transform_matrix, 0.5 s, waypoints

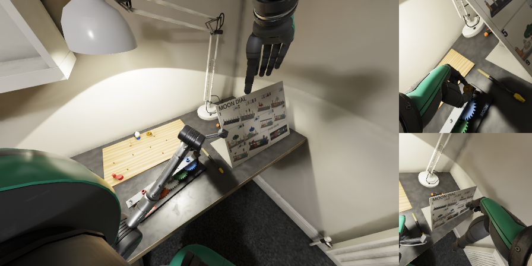R 489 86 423, 0 0 -100, 100 0 0, 96, tips 15 -12 123, 21 106 124, 4 106 125, -13 107 122, -28 104 102. L 442 252 99, 0 -1 -100, -78 -63 1, 10, tips 14 -30 124, 15 -65 125, 7 -44 66, -10 -40 58, -21 -40 53. Base. Camera 133 41 559, 63 38 -68, 47 -88 -6
right matrix: 0.000 1.000 -0.004 0.489 1.000 0.000 -0.002 0.086 -0.002 -0.004 -1.000 0.423; gripper: 0.096; thumb: 0.015 -0.012 0.123; index: 0.021 0.106 0.124; middle: 0.004 0.106 0.125; ring: -0.013 0.107 0.122; little: -0.028 0.104 0.102
left matrix: 0.631 -0.776 -0.002 0.442 -0.776 -0.631 -0.011 0.252 0.007 0.008 -1.000 0.099; gripper: 0.010; thumb: 0.014 -0.030 0.124; index: 0.015 -0.065 0.125; middle: 0.007 -0.044 0.066; ring: -0.010 -0.040 0.058; little: -0.021 -0.040 0.053
base: 0.000 0.000 0.000

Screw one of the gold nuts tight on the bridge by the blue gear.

right matrix: 0.000 1.000 -0.002 0.489 1.000 0.000 -0.001 0.086 -0.001 -0.002 -1.000 0.424
left matrix: 0.441 -0.898 -0.005 0.441 -0.898 -0.441 -0.009 0.253 0.006 0.008 -1.000 0.099; gripper: 0.000; thumb: 0.019 -0.062 0.110; index: 0.021 -0.032 0.110; middle: 0.007 -0.045 0.063; ring: -0.010 -0.041 0.057; little: -0.021 -0.040 0.052
